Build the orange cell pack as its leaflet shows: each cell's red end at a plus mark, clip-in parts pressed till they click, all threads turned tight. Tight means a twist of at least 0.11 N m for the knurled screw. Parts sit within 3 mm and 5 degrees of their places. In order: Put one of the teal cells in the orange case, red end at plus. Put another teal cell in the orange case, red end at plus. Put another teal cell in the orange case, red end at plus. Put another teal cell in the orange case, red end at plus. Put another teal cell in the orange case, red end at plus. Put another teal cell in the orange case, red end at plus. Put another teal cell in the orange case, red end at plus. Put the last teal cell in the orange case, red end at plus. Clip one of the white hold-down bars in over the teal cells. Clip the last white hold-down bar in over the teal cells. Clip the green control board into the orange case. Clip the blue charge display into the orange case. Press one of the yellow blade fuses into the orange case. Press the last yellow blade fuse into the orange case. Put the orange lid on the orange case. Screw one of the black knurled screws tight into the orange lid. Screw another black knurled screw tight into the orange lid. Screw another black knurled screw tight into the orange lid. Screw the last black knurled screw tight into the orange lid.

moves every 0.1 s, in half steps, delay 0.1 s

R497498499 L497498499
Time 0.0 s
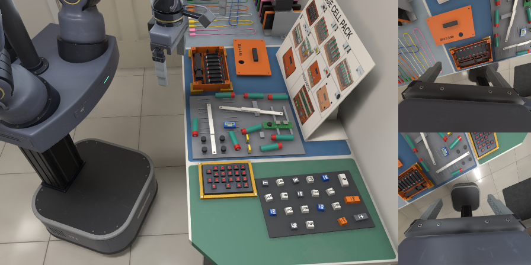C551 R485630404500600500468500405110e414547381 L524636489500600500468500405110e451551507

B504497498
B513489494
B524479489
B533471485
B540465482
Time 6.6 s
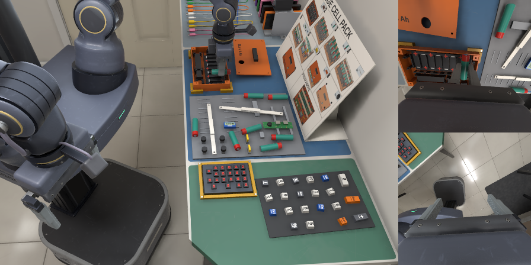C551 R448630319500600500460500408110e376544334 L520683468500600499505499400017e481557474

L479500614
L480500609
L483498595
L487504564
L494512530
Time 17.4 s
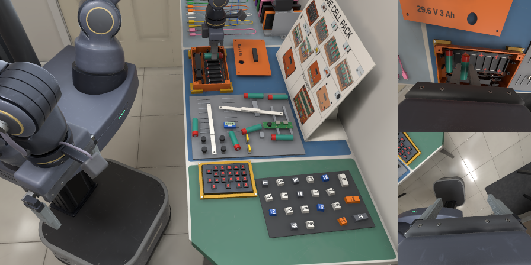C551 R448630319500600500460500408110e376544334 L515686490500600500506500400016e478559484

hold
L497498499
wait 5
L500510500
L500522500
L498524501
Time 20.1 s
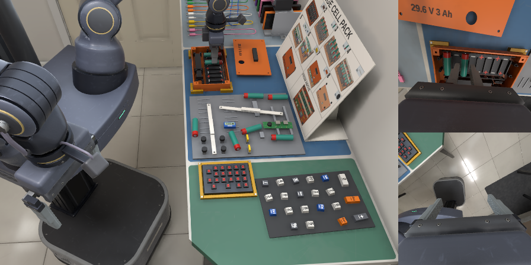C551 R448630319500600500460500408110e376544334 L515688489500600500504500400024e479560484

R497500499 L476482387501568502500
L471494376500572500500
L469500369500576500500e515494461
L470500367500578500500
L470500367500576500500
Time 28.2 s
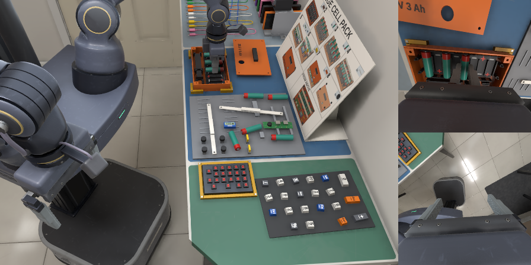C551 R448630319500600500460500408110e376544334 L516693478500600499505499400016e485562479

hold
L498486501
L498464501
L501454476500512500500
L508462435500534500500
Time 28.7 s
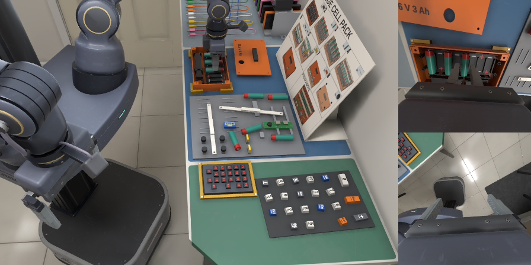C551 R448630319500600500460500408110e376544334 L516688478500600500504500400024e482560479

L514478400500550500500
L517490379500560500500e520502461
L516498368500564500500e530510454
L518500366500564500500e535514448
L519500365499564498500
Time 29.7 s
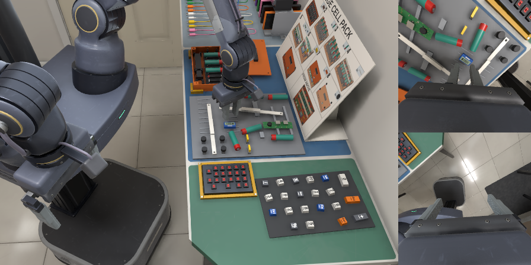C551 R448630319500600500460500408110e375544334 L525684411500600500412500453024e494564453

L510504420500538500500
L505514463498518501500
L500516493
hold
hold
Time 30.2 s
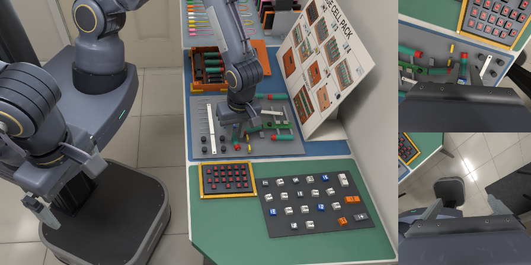C551 R448630319500600500460500408110e375544334 L527687397500600500403499475024e499571444

L499498503
hold
hold
hold
L499498503
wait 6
L500516500
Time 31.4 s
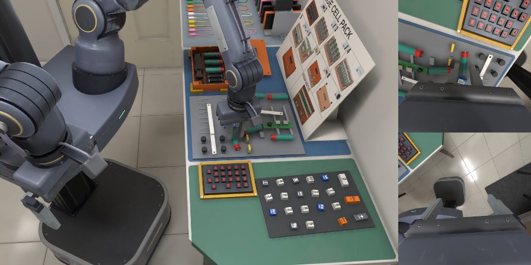C551 R448630319500600500460500408110e375544334 L527687398500600499403500474024e499571444

L502530499
L501528502
L498518501
L498510501
hold
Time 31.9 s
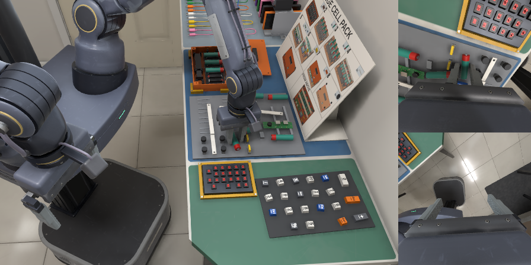C551 R448630319500600500460500408110e375544334 L528692398500600500403499474024e501574442

hold
L498498501
L498498501502500499475
hold
hold
hold
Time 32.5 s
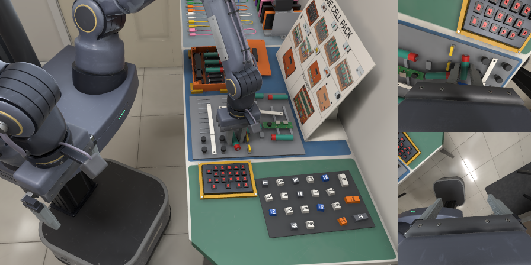C551 R448630319500600500460500408110e375544334 L528693398500600500403500475024e501574441

hold
hold
L498496501
L498478501
L497458507499498498500
L491454534499478498500
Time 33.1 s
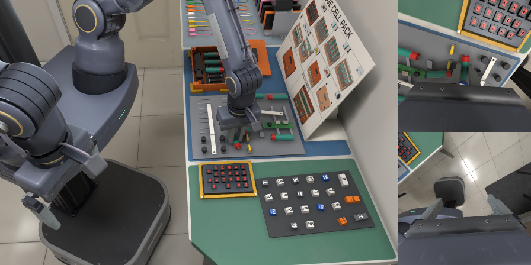C551 R448630319500600500460500408110e375544334 L528690398500600500403500474016e501573442

L487462568500456500500
L483478597499444503500
L481492613498438501500
L480498619500434500500
L478498620501434502500
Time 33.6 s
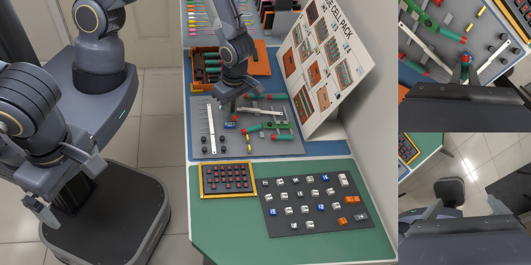C551 R448630319500600500460500408110e375544334 L524683420501600499425500434016e492563454

L480500619501436502500
L479500621500434500500
L478498620500434500500
L479498614500438500500
L482500605500444500500
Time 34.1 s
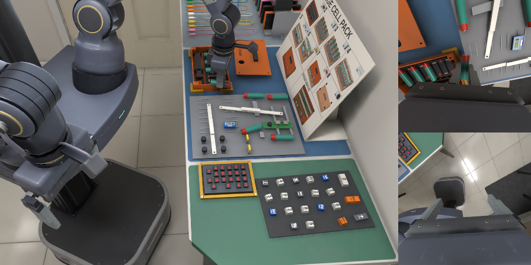C551 R448630319500600500460500408110e376544334 L519684453500600499478499403016e484557467

L484502585501454502500
L490508550503472501500
L497514517
L497512502
hold
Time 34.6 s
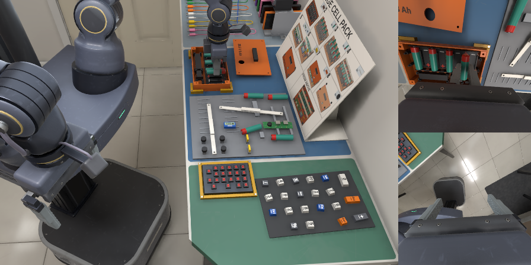C551 R448630319500600500460500408110e376544334 L516686468500600500506500400016e481557473

hold
hold
hold
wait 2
L500510500
L500522500
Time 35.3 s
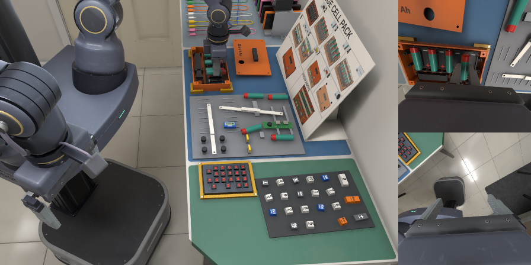C551 R448630319500600500460500408110e376544334 L516686468500600500505500400016e482557473

L500524500
L498520501
L498516501
L498512501
hold
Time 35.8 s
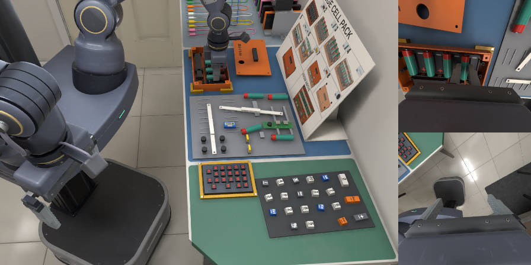C551 R448630319500600500460500408110e376544334 L517692468500600500505500400016e487561473

hold
hold
L497498499500502500510
L497498499500502500508
hold
hold
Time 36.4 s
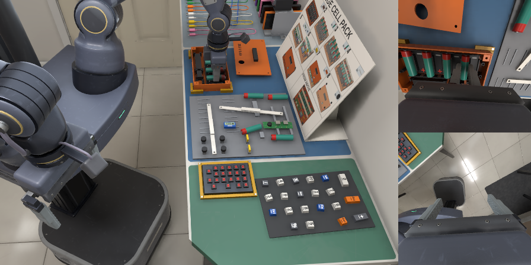C551 R448630319500600500460500408110e376544334 L516693468500600500504500400023e487561473

L500496500
L500476500
L504456495497500499500
L531456475494502499500
L568470453490506499500
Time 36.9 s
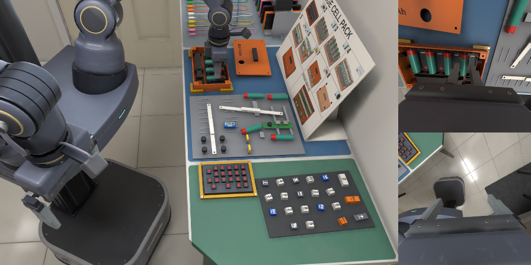C551 R448630319500600500460500408110e376544334 L518687467500600499504499400024e484559473

L593486434486508500500e534530504
L600496430484508501500
L597500432486506500500
L580502443487506499500
L546508465492504498500
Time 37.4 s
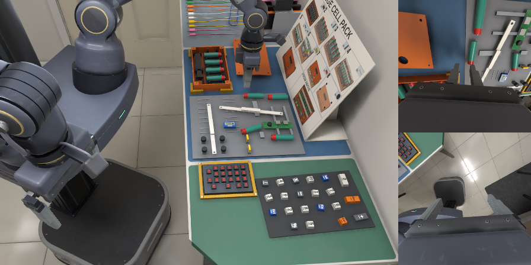C551 R448630319500600500460500408110e376544334 L543684449499599487498487401024e492566473

L515516486
hold
hold
L498500501
L498500501
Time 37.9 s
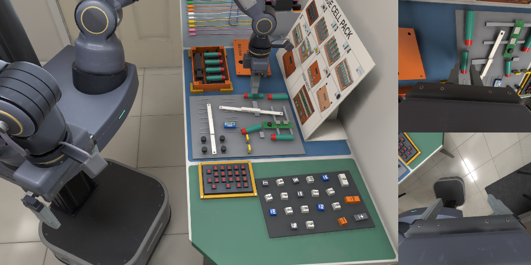C551 R448630319500600500460500408110e375544334 L546687446500599484497484401024e496571472

hold
hold
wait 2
L499514498
L499528496
L501528497
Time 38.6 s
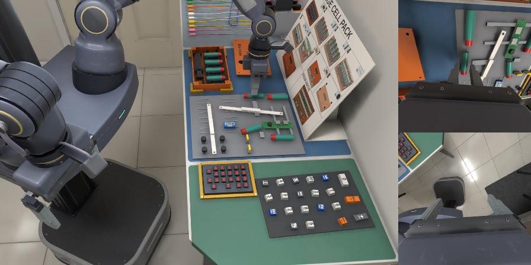C551 R448630319500600500460500408110e375544334 L546689446500599484497484401024e497571471

L499518498
L497508499
hold
hold
L500498500500500500475
hold
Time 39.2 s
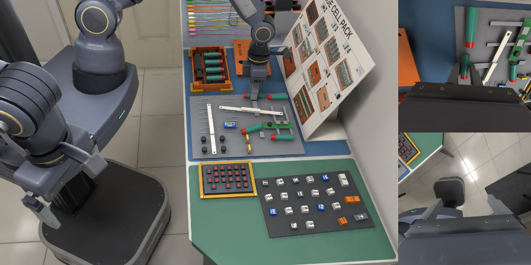C551 R448630319500600500460500408110e375544334 L547693445500599484497484401024e499574471

hold
hold
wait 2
L497496499
L498478504
L492458510
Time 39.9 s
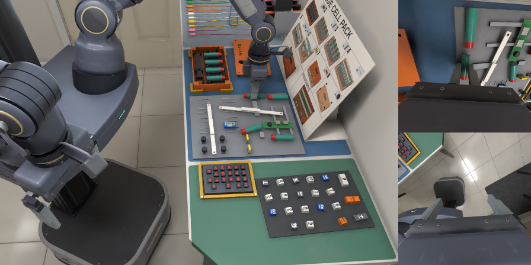C551 R448630319500600500460500408110e375544334 L547693445500599484497484401016e499574471

L464454521504496499500
L432462535512494500500
L408476549514492500500
L395492555516492502500
L395500555516492502500
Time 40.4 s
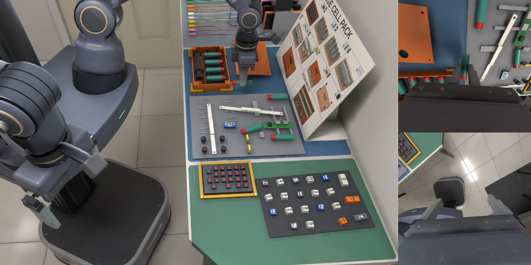C551 R448630319500600500460500408110e375544334 L534683453501600491501491400016e489562472

L413502543513494501500
L447508525
L484514508
L498512504
hold
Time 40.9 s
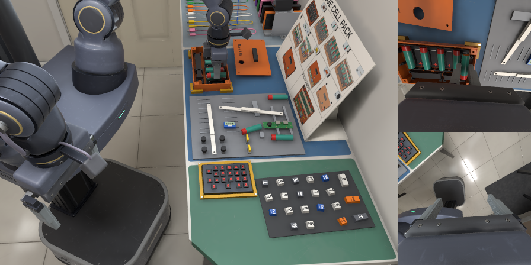C551 R448630319500600500460500408110e376544334 L516685462500600499505499400016e482557471

hold
hold
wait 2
L499500498
hold
hold
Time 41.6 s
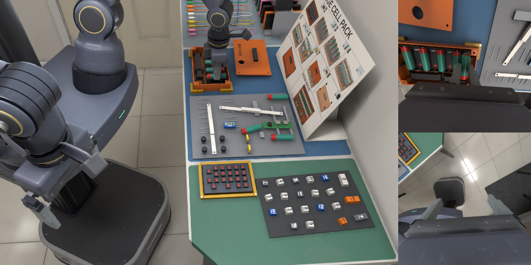C551 R448630319500600500460500408110e376544334 L516686462500600499505499400016e483557471

hold
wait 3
L500508500
L502516499502498499500
L501518502
L498512501
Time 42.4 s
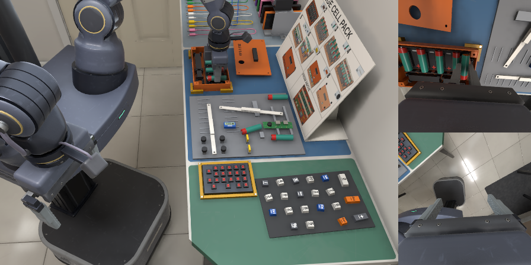C551 R448630319500600500460500408110e376544334 L517689462500600500506500400016e484558470

L498508501
L497504499
hold
L498500501
hold
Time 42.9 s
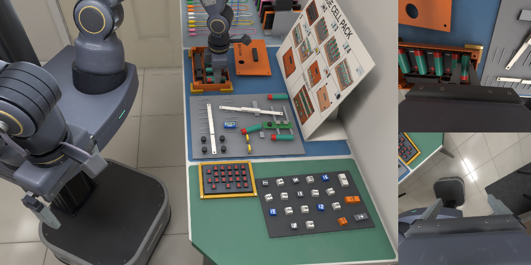C551 R448630319500600500460500408110e376544334 L517690462500600500506500400016e486560469

hold
L497498499500500500510
L497498499500500500508
hold
hold
L500496500
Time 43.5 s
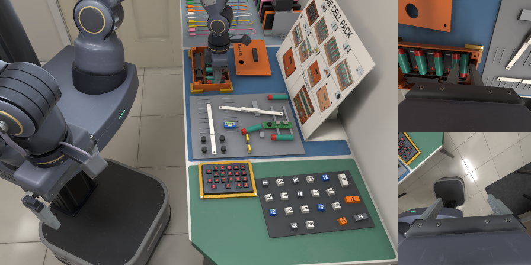C551 R448630319500600500460500408110e376544334 L517691462500600500506500400026e486560469

L500482500
L505470497
L540468484500502500500
L580476469
L610488459500504500500
